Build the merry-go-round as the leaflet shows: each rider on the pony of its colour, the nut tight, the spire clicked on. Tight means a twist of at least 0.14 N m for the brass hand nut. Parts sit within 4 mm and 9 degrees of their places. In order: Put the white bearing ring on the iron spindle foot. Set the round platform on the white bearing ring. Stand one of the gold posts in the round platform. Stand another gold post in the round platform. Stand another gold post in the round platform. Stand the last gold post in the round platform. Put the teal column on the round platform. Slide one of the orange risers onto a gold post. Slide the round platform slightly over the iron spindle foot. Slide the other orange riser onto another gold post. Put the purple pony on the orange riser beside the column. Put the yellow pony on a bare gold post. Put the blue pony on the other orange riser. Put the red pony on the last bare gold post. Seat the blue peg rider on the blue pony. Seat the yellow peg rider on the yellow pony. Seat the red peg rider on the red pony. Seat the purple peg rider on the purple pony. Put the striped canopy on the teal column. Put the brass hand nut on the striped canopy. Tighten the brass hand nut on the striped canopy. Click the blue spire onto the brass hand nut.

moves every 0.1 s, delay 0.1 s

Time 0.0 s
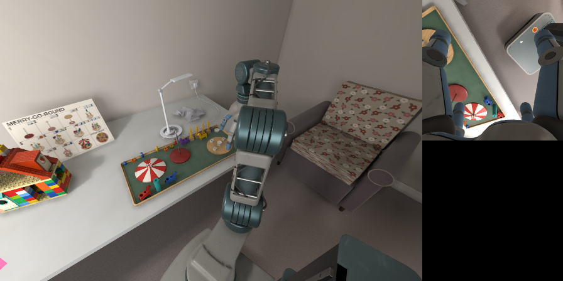C540 R531609387500600500441500419160t500407658i593500658m500593658r407500658e526553319 E446540

hold
R500497500
R500490500e500491500
R499482500e501482500
R500475500e498477499
R500473500e496478498
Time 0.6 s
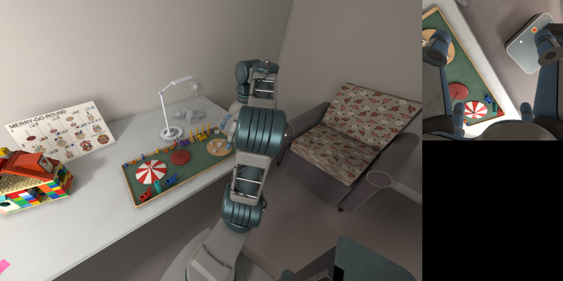C540 R531609387500600500441500419160t500407658i593500658m500593658r407500658e526554319 E446540

R499474500e498478499
R500478500e501478501
R501485500e505482503
hold
hold
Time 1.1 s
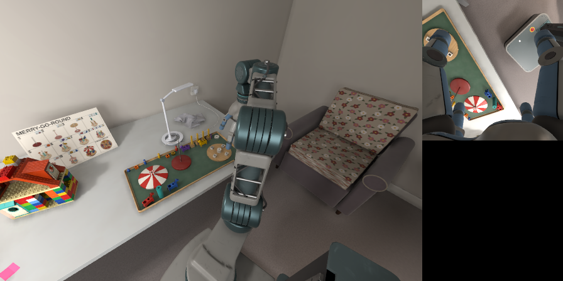C540 R531609387500600500441500419160t500407658i593500658m500593658r407500658e526554319 E446540

hold
hold
hold
B500500499
B500500495
B500500487
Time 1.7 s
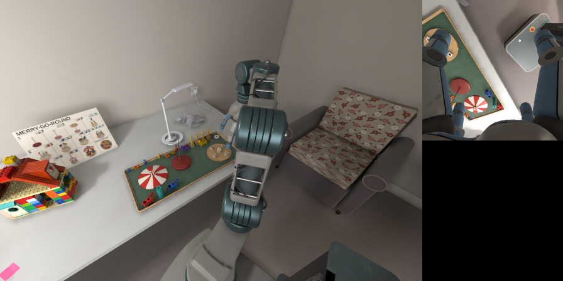C540 R531609387500600500441500419160t500407658i593500658m500593658r407500658e526553319 E446540

B500500479
B500500471
B500500464
B500500457
R501500499 B500500451
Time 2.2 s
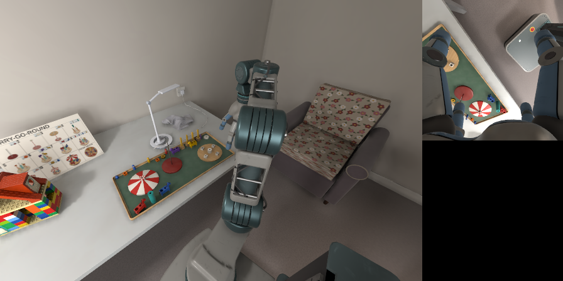C540 R531609387500600500441500419160t500407658i593500658m500593658r407500658e526553319 E446540

B500500445
B500500440
B500500435
B500500431
B500500427
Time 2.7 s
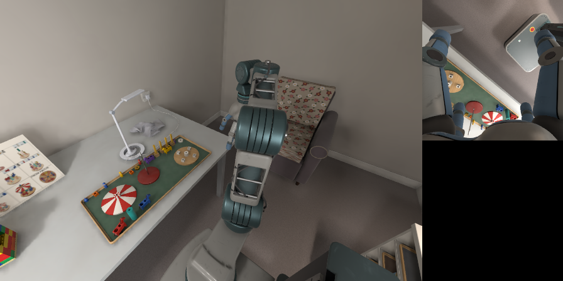C540 R532609387500600500441500419160t500407658i593500658m500593658r407500658e525553319 E446540

B500500424
B500500421
R501499500 B500500419
B500500419
R500500500 B500500419
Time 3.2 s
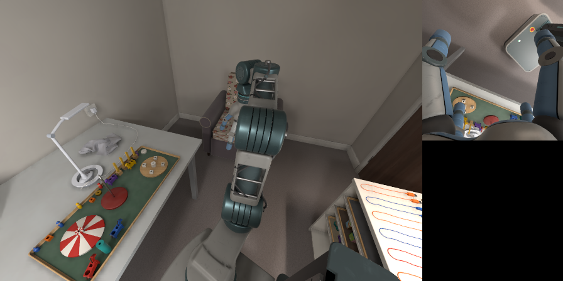C540 R532609387500600500441500419160t500407658i593500658m500593658r407500658e526553319 E446540

B500500420
B500500421
B500500424
B500500427
B500500430
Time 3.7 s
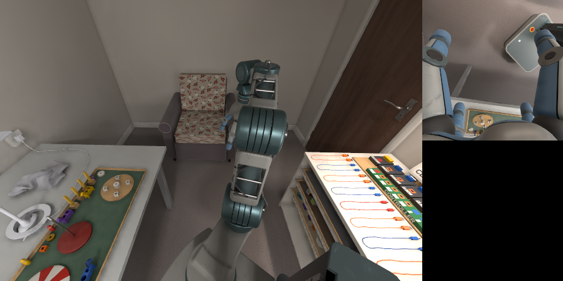C540 R532609387500600500441500419160t500407658i593500658m500593658r407500658e526553319 E446540

B500500435
B500500440
R499499500 B500500446
B500500452
B500500459
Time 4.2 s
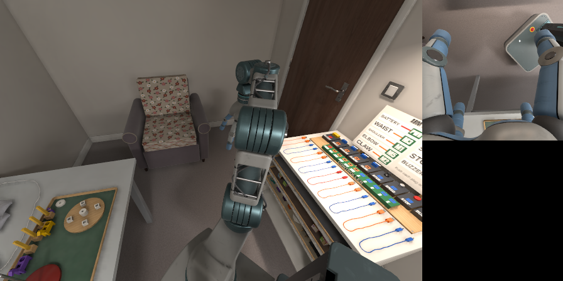C540 R532609387500600500441500419160t500407658i593500658m500593658r407500658e525553319 E446540

B500500465
R499500500 B500500472
B500500480
B500500488
R499499500 B501500497
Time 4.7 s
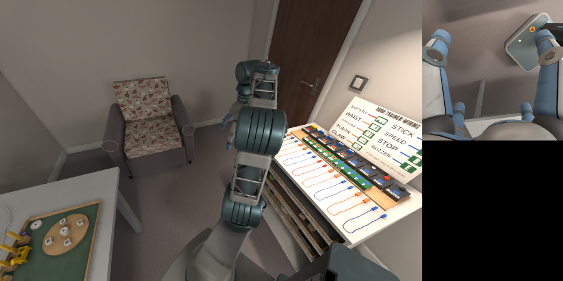C540 R532609387500600500441500419160t500407658i593500658m500593658r407500658e526553319 E446540

B506500508
B516500522
B527501536
R497500502 B537502549
B544502559
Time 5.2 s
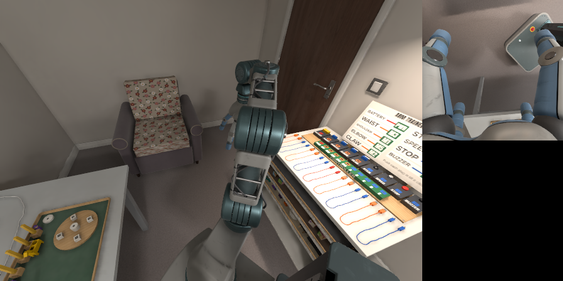C540 R531609387500600500441500419160t500407658i593500658m500593658r407500658e528553317 E446540

B550503564
R499499500 B554504569
B555504570
B553503566
B549503561
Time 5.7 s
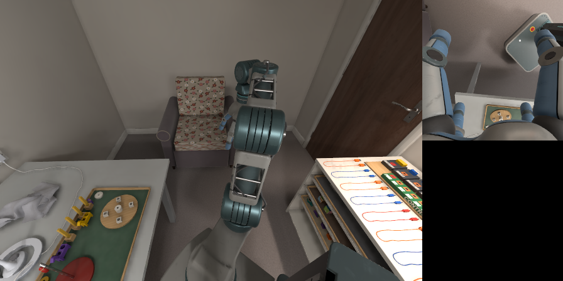C540 R531609387500600500441500419160t500407658i593500658m500593658r407500658e525553319 E446540

B543503555
B535502544
B525501528
B513501515
R503500498
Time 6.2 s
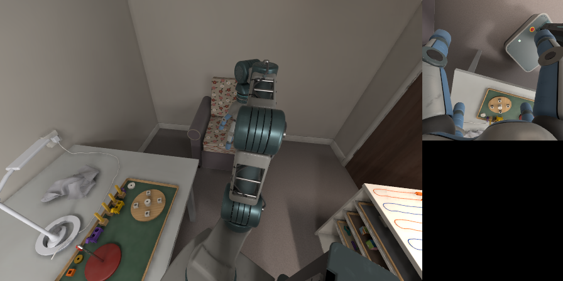C541 R531609387501600500441500419160t500407658i593500658m500593658r407500658e526553319 E446540

hold
hold
R499501501
hold
hold
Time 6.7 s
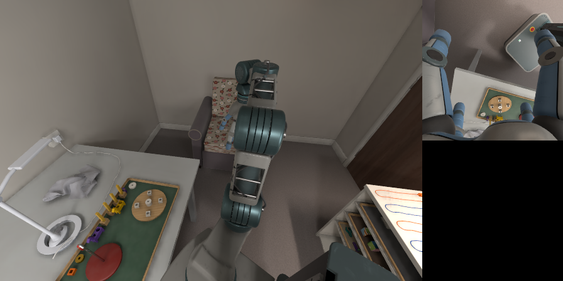C540 R531609387500600500441500419160t500407658i593500658m500593658r407500658e525553319 E446540

hold
B500500500 E501500
E514503
E540510
E573518
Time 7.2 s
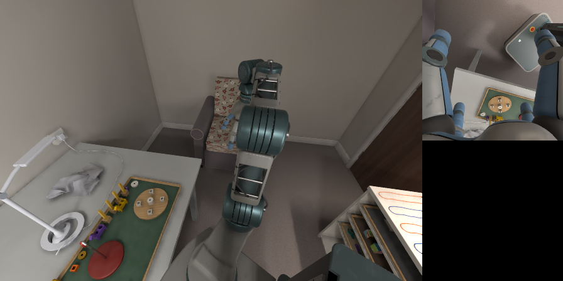C541 R537609386500600500439500421160t500407658i593500658m500593658r407500658e528553318 E448541

E604525
E627530
E638533
E636532
E622529
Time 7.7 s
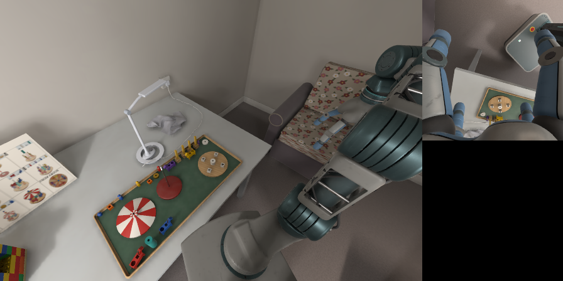C550 R629605328500600500402500479160t500407658i593500658m500593658r407500658e580549281 E488550

E596523
E562515
hold
hold
hold
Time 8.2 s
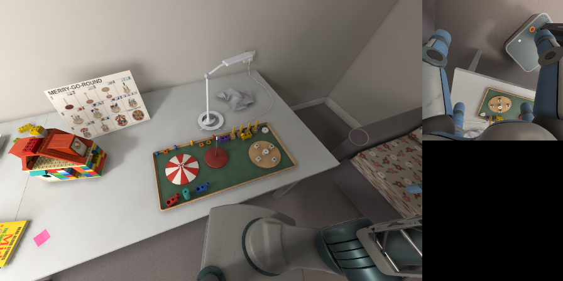C555 R655604279500600500401500513160t500407658i593500658m500593658r407500658e593548252 E508555

hold
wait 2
R497502507500503500500t500502500i498500500m500498500r502500500e514502487
R493505514500506500500t500512500i488500500m500488500r512500500e523505481
R490508515500507500500e520507486
R485512525501510501500t500511500i489500500m500489500r511500500e518510493
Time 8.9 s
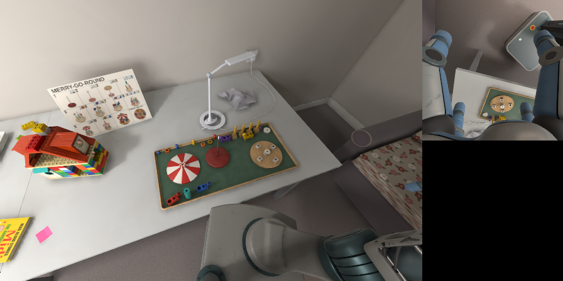C555 R654605283501600499402501520154t500414658i587500658m500587658r413500658e599550247 E508555

R480516536501514501500t500511499i490500499m500490499r510500499
R476518542501518501500t500511500i489500500m500489500r511500500
R474519545501519501500t500511500i489500500m500489500r511500500
R473519546501519500500t500512500i489500500m500489500r511500500
R474518546501519500500t500512500i489500500m500489500r511500500
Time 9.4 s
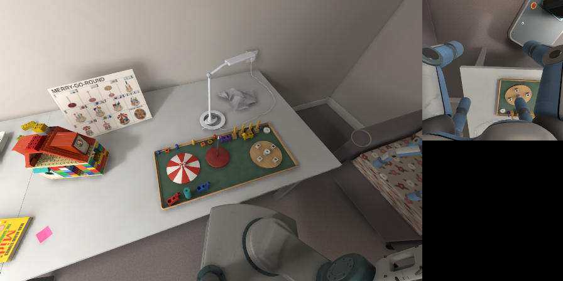C555 R642613303500600499412501548121t500431658i571500658m500571658r429500658e605558252 E508555

R474517545501518501500t500511500i489500500m500489500r511500500
R474518546501518501500t500512500i489500500m500489500r511500500
R475518546501519500500t500512500i489500500m500489500r511500500
R475517545501519499500t500512500i488500500m500488500r512500500
R475517545500518500500t500512500i488500500m500488500r512500500
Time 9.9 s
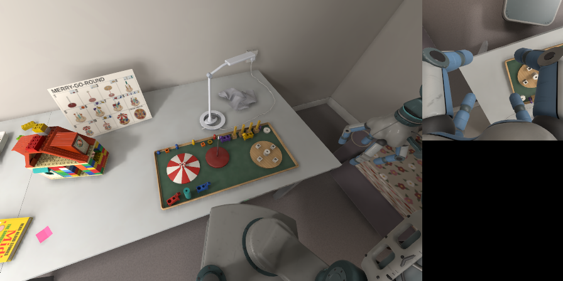C555 R628623328500600500435500576087t500449658i555500658m500555658r445500658e603567268 E508555

R475517545500518500500t500512500i488500500m500488500r512500500
R475517545501519500500t500513500i487500500m500487500r513500500
R474517545501519499500t500506500i487500500m500487500r513500500
R475516545501518499500t500506500i488500500m500488500r512500500
R475517546501518500500i494500500m500494500r506500500
